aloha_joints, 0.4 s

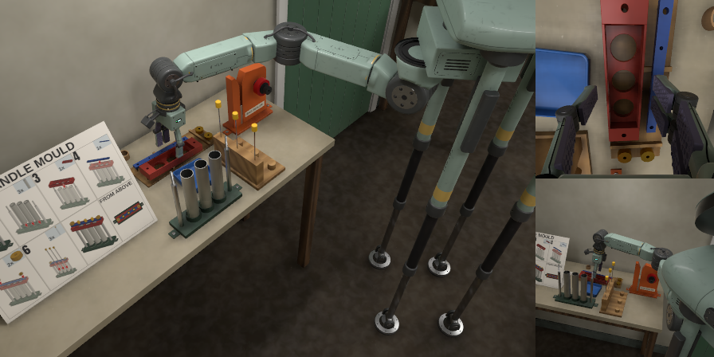R joints 29 94 -91 67 -88 86 -14, 886 55 74, 9 2 -100, 78 -62 6, 64. Torso joints 609. Base. Camera 525 1042 1003, 5 -69 -73, -100 -8 1
[0.504, 1.639, -1.587, 1.162, -1.540, 1.497, -0.244, 0.53, 0.609, 0.000, 0.000, 0.000]

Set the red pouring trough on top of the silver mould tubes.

[0.498, 1.606, -1.610, 1.156, -1.561, 1.463, -0.244, 0.53, 0.609, 0.000, 0.000, 0.000]
